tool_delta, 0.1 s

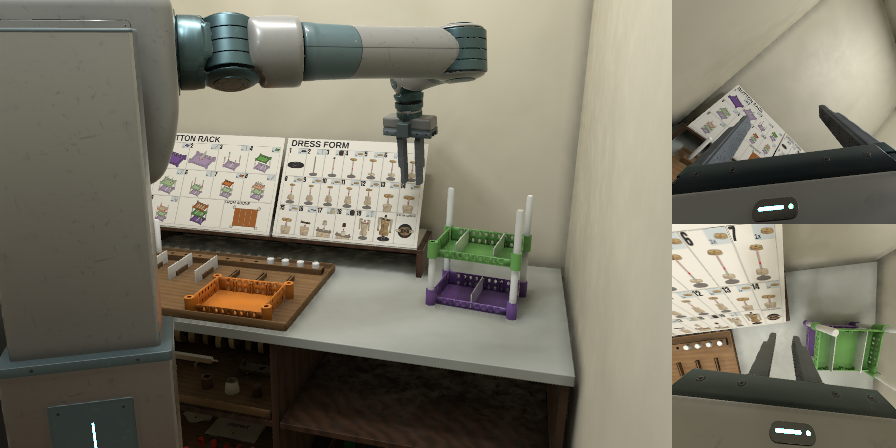R 196 344 1568, 9 99 13, 85 0 -53, 30. L -585 278 1451, 37 -37 85, 38 -78 -50, 128. Base. Camera 624, 0 28 96, 100 0 0

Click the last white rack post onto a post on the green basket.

R477433507502501493500 L500500500 B500500500
